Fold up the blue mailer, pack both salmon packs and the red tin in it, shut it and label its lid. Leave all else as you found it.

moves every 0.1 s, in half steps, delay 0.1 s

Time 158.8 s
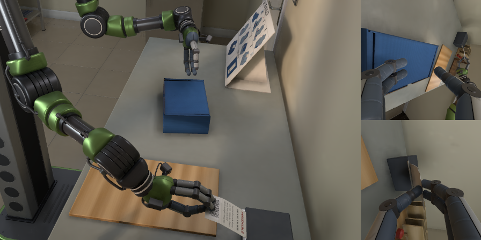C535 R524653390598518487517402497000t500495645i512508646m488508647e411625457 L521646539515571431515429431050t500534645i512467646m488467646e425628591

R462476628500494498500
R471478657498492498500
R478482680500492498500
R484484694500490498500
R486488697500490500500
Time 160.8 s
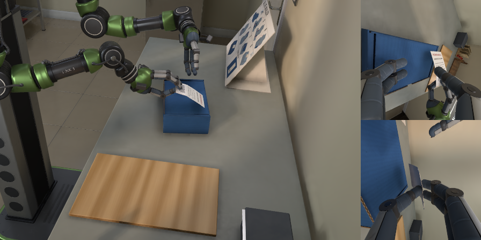C535 R506647509598517504517401501000t500495645i512508646m488508647e374630477 L522646539515571431515429431050t500534645i512467646m488467646e425628591

R487500574
R493500539
R496500513
hold
hold
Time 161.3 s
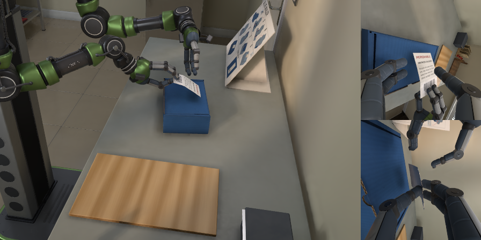C535 R504647523598517506517402502000t500495645i512508646m488508647e378631476 L522646540515571431515429431050t500534645i512467646m488467646e425628591

hold
hold
Rt500507497i500490495m500490495
R498498498 L496498499
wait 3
R502512500 L505500475500502500500
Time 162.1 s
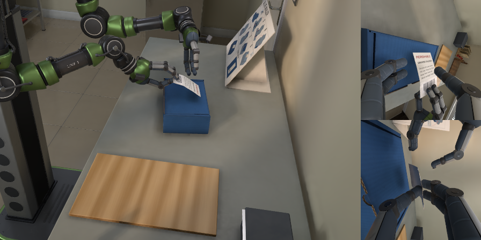C535 R504647523598517507517402502000t500495645i512508646m488507646e378631476 L521646539515571431515429431050t500534645i512467646m488467646e424628591

R506524503500502500500 L510502452500504500500
R508532503500504502500 L514502436500506500500
R506532503500504504500 L514504434
R502528502501504508500 L510510436
R500526500500504512500 L505518441
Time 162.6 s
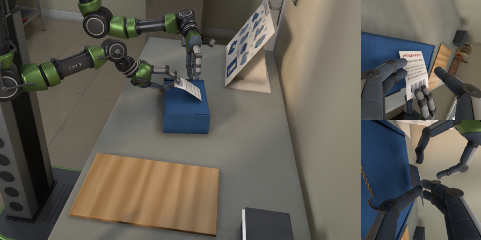C535 R505652524598518505518402501000t500495645i512508646m488507646e379631477 L524647531513571430513429431050t500534645i512467646m488467646e428627589

R498522500499502522500 L502526451
R498518500498500529500 L499530462
R498510500499500524500 L499536476
L498536486
L499538494
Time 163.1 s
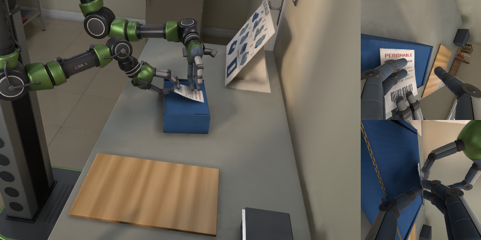C535 R505657524595532504532405502000t500495645i512508646m488507646e383631480 L525652521513571430513429431050t500534645i512467646m488467646e430627586

L498536496
L498526498
Lm500498501
Li500497501m500496501
Li500495501m500494501
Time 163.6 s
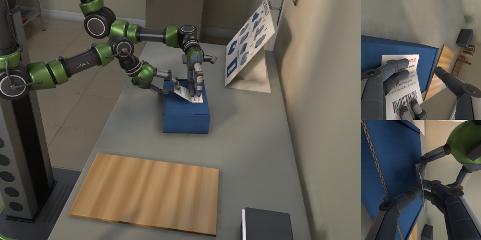C535 R505657524594534503534406502000t500495645i512508646m488507646e384631480 L525657520513571431513429430046t500534645i512471646m488471646e430626586

Lm500493501
Li500493501m500491501
Li500492502
Li500491502m500490502
R500496500500500504500t500503499i500495498m500495498 Li500491502m500489502
R502492500500500514500t500501500i500499500m500499500 Li500490502m500488502
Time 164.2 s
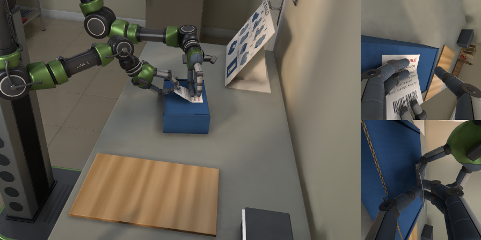C535 R505657524594534503534406502000t500495645i512508646m488507646e384631480 L525657520513571431513430430046t500534645i512471646m488471646e430626586

R504490500501500522500t500498500i500502500m500502500 Li500490502m500488502
R506490501499500526500t500497500i500503500m500503500 Li500489501m500487501
R506492501499500526500t500496500i500504500m500504500 Lm500487501
R506494501500500528500t500491500i500508500m500508500 Li500488501m500486501
R506496499500500528500t500480499i500516500m500515500 L496512499i500488502m500486501
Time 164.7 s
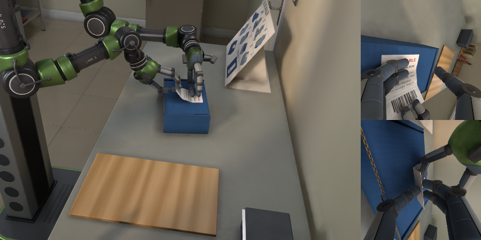C535 R506656524587549503549413502003t500490645i512511646m488511647e390631483 L525657520513571431513429430047t500534645i512470646m488470646e430626586

R506496499498500529500t500473499i500519500m500518500 Li500487502m500485501
R506498499498500529500t500475498i500514500
R508498501498500529500t500482498 Li500486502m500485501
R508498501500500528500
R506498501500500528500t500496499 Li500486502m500485501
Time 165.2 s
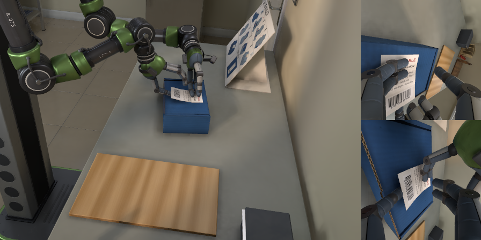C535 R508656524576565503565424503051t500461644i512529646m488529647e400630488 L525657520513571431513429430048t500534645i512469646m488469646e430626586

R502498500499500524500t500499500 Li500485502m500484501
R494496499t500502501
R482496498t500503501 Li500485502m500484501
R474496499t500504501 Li500484502
R462496499500500502500t500503501 Lm500483501
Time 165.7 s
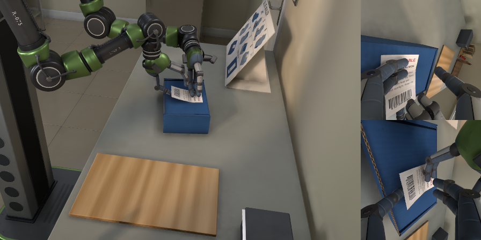C535 R508656524567574502574433503049t500464644i512530646m488530647e408629490 L525657520513571431513429430048t500534645i512469646m488468646e430626586

R451494498t500502501
R453496498t500501501 Li500483502
R473498497t500502500
Rt500502500
R498500500
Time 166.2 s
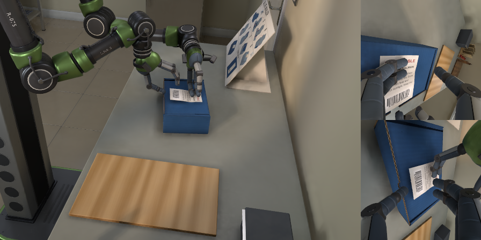C535 R500655523567574502574433503045t500468646i512530646m488530647e402630489 L525657520513571431513429430049t500534645i512468647m488467647e430626586

hold
Li500483501
Lm500485501
hold
hold
R502500502
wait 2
Li500482500
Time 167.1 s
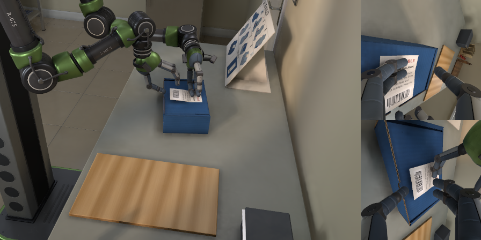C535 R500655523567574502574433503044t500469645i512530646m488530647e402630489 L525657520513571431513429430049t500534645i512468647m488467647e430626586

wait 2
R479494495t500492500i500508500m500508500 L490516499
R462488489t500483500i500517500m500517500 L480516501
R459482475500500496500t500483500i500517500m500517500 L470516500i500482501
R467480462501500492500 L460516499m500486502
R475478443500500484500 L453516498i500482501
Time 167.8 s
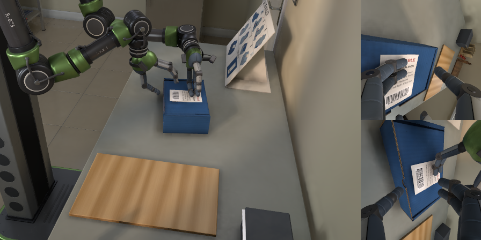C535 R496654522567574502574433503070t500455646i512543647m488543647e398631487 L524657520514571431512429430050t500534645i512467646m488467647e429627586

R477480428501500476500 L451518496
R475484410501500464500 L453518496
R473484399502500453500 L453520496m500484501
R469484383503500443500 L453520496i500484501
R467484379502500439500 L453520496i500485501
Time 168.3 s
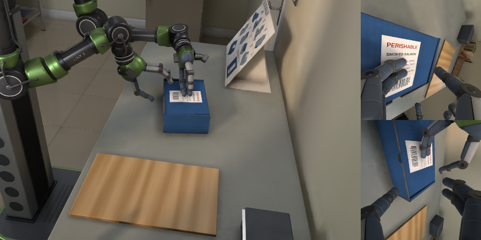C535 R492650507580560504560420502080t500451646i512548646m488548647e380631479 L517657520514571431512429430050t500534645i512466647m488467647e422629587

R473488411500500452500 L455518496
R484492452 L457518497
L459518497
L464518499m500487500
L472518500i500486501
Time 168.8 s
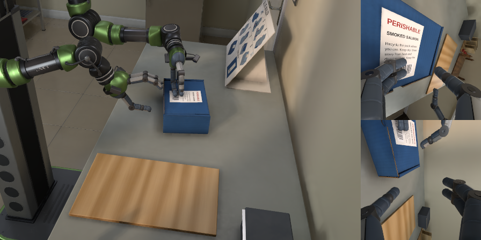C535 R487647491594534504534406502080t500451646i512548646m488548647e357627478 L509657519514571431512429430051t500534645i512466647m488466647e415630588

hold
hold
L488514500
L488500503
L489484509m500488500
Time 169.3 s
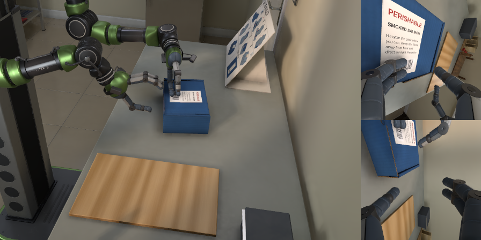C535 R488647490594534504534406502080t500451646i512548646m488548647e357627478 L507657519514571431512429430050t500534645i512466647m488466647e412631588

L492468515i500486501
R498498500 L496458519i500490500m500493500
L498466514i500499500m500504500
Li500510499m500510500
L498492502i500512499m500511500
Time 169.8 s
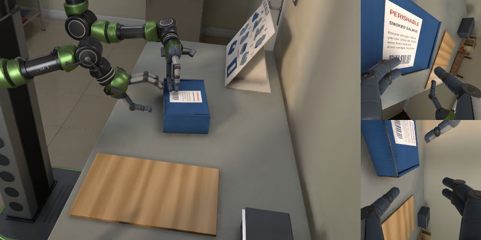C535 R488647490594534504534406502080t500451646i512548646m488548647e357627478 L505652522513571430513429430062t500534645i512454648m488456647e411631589

L498496500i500510499
Li500506500
Li500503500
hold
hold
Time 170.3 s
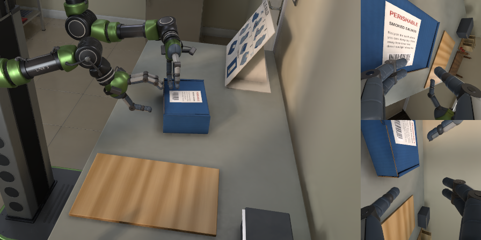C535 R488647490594534504534406502080t500451646i512548646m488548647e357627478 L505651522513571430513429431050t500534645i512467647m488467647e411631589

R496500500
hold
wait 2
L500488534t500505501i500496500m500496500
L500476566t500513501i500488500m500488500
L502466595t500515500i500486500m500486500
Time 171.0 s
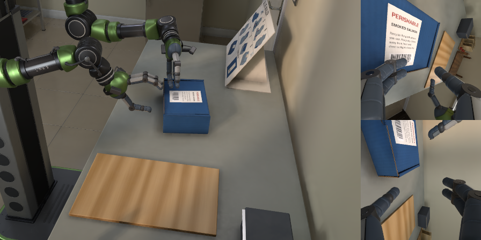C535 R488647490594534504534406502080t500451646i512548646m488548647e357627478 L506650525513571430513429431054t500536646i512465647m488465647e411631589

L501462603
L501462605500502500500
L503462604
L503462602
L502464596
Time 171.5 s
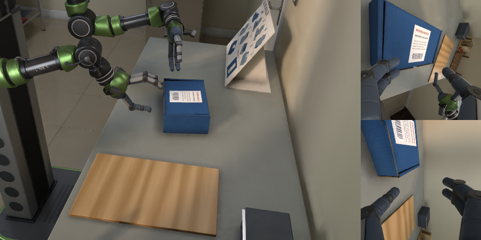C535 R487647490594534504534406502080t500451646i512548646m488548647e357627478 L506642546513570430513429431079t500549645i512453647m488453647e412631592

L501474568
L499486538
hold
hold
hold
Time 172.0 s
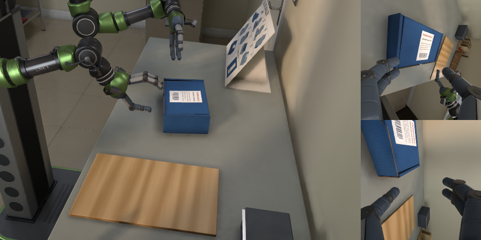C535 R488647491594534504534406502080t500451646i512548646m488548647e357627478 L507638557512570430513429431079t500549645i512453647m488453647e415630594

hold
hold
hold
hold
hold
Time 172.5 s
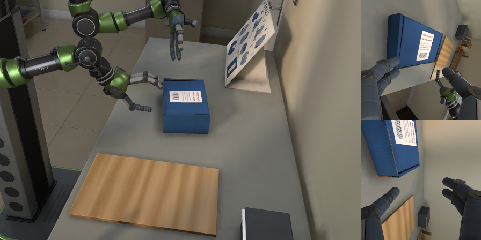C535 R488647490594534504534406502080t500451646i512548646m488548647e357627478 L507638557512570430513429431079t500549645i512453647m488453647e415630594

hold
hold
hold
hold
hold
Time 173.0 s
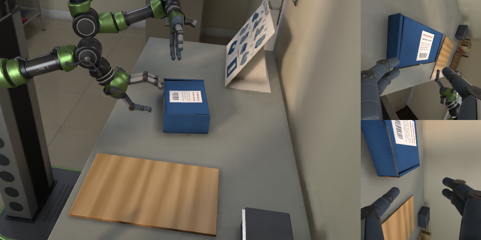C535 R488647490594534504534406502080t500451646i512548646m488548647e357627478 L507638557512570430513429431079t500549645i512453647m488453647e415630594

done
